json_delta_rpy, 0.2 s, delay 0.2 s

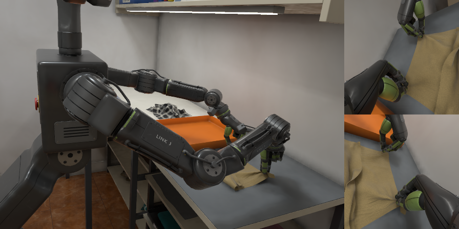R 645 -190 843, 4 -1 -100, 70 71 2, 0, tips 14 40 125, 24 50 126, 4 49 126, -10 43 56, -22 42 51. L 650 1 840, 5 1 -100, -71 70 -3, 0, tips 16 -37 122, 23 -45 123, 5 -43 122, -10 -43 56, -22 -42 51. Base. Camera -68 -891 1318, 41 86 -30, 91 -41 7

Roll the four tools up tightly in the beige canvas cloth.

{"right": {"position": {"x": -0.7, "y": -0.2, "z": 2.2}}, "left": {"position": {"x": -1.2, "y": -0.3, "z": 2.2}, "grip": 0.02, "thumb": {"thumb_x": 0.0, "thumb_y": 2.5, "thumb_z": -0.1}, "index": {"index_x": 0.0, "index_y": -1.7, "index_z": 0.1}, "middle": {"middle_x": -0.1, "middle_y": -1.6, "middle_z": -0.1}, "ring": {"ring_x": 0.9, "ring_y": 1.8, "ring_z": 3.7}, "little": {"little_x": 0.9, "little_y": 1.8, "little_z": 3.6}}}
